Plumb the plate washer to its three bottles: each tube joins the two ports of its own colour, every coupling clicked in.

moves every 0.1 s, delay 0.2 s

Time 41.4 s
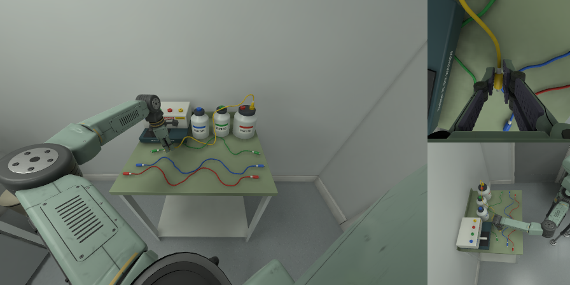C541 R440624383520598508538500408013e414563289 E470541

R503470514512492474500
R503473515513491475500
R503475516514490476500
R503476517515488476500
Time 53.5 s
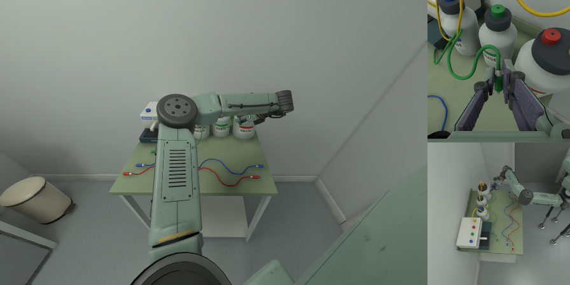C541 R527597404458559569585499552012e468551325 E470541

R478477519521518507500e452513486
R478479521522518506500e454509482
R478481525522518504500
R478485529520517502500
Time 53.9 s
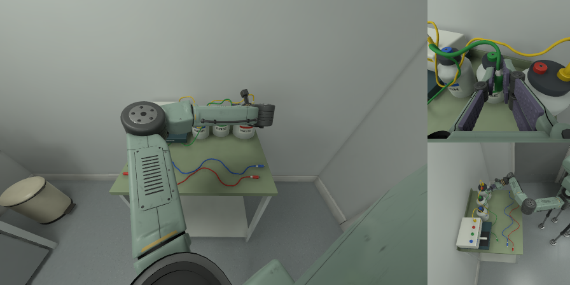C541 R517585413478525594597499523012e448556319 E470541

R483492532514512501500
R488497531508507501500
R493501524504503500500
R496501516
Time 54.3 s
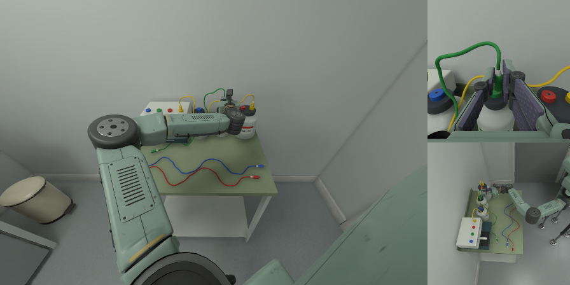C541 R510580424495504600600499506012e438561315 E470541

R499501508
hold
hold
hold
